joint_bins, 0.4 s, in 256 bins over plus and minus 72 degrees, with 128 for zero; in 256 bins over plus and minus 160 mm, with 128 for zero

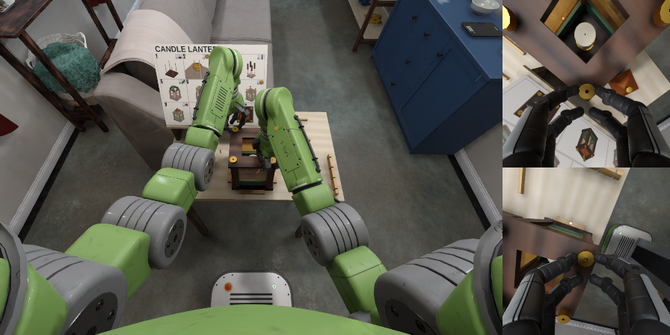R joints -19 -15 85 35 130 134 -50, 491 -56 1010, 0 0 -100, -94 -33 0, 20, tips 19 -18 146, 18 18 146, -18 12 144, -18 -12 144. L joints -13 43 15 48 130 135 94, 645 67 1010, -1 0 -100, -65 76 0, 20, tips 19 18 146, 18 -17 146, -18 -10 144, -18 12 144. Torso joints 813. Base. Camera 102 -1 1643, 50 0 -87, 0 -100 0

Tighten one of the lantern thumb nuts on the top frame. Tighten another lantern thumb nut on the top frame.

128 134 119 135 125 133 166 8 128 131 127 128 125 127 128 126 127 128 130 127 127 129 131 122 131 124 89 8 128 126 128 128 131 127 128 130 127 128 125 128 128 128 128 128
